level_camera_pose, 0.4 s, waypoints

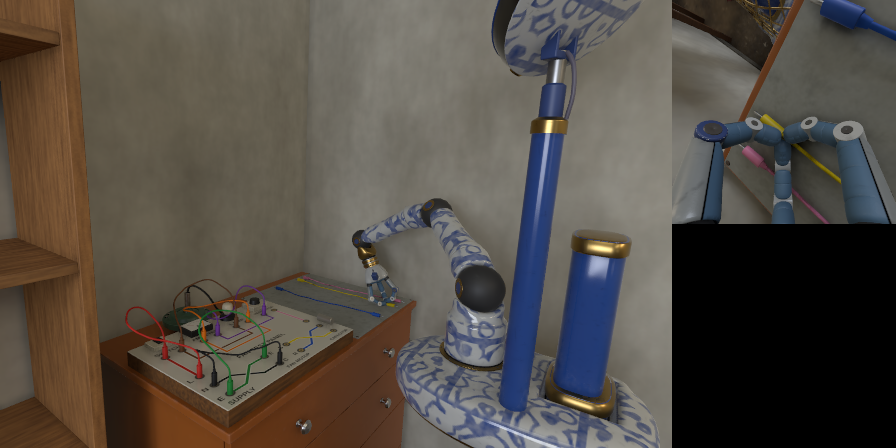R 205 533 1343, 39 88 -27, -73 47 50, 5, tips 0 -12 127, 9 3 131, -9 3 131. Base. Camera 1439, 1 18 98, 100 -4 0
R551633586539588473427547550005t500500500i500500500m500500500 B500500500

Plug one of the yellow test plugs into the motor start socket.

R551623586536590476426543551000t500500502i494498496m505498496
